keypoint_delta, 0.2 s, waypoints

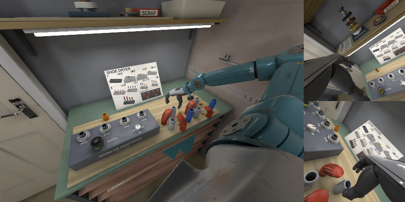R 137 435 486, 0 100 0, -79 0 61, 64, tips 15 7 125, 21 87 125, 4 87 125. L -173 -53 226, 0 100 0, 67 0 -74, 96, tips 15 12 123, 21 -106 124, 4 -106 125. Base. Camera 563, 0 64 77, 100 0 0

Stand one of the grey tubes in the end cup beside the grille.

R509505502503500498497500504t500500500i500499500m500500500 L500500500
